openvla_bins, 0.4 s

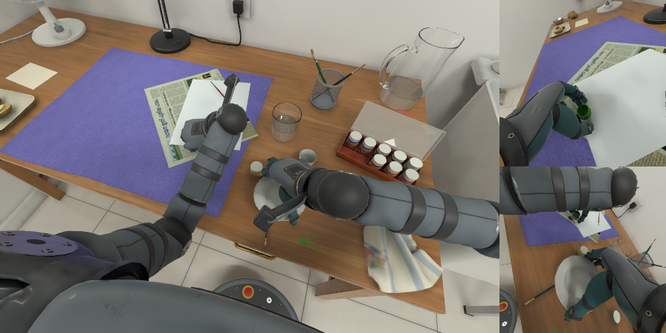R 65 64 505, 0 53 85, -39 -78 49, 96, tips 15 -18 120, 21 110 122, 4 110 123, -12 107 122, -28 103 103. L -127 -79 646, 5 21 98, 99 13 -8, 43, tips 15 -18 125, 24 -76 125, 7 -76 126, -10 -41 65, -22 -39 59. Camera 1282, 0 -53 -85

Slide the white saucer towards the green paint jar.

128 128 128 128 128 128 255 128 128 128 128 128 128 128 128 128 128 128 128 128 128 128 128 125 125 129 141 150 115 128 128 128 128 128 128 128 128 128 128 129 128 128 128 128
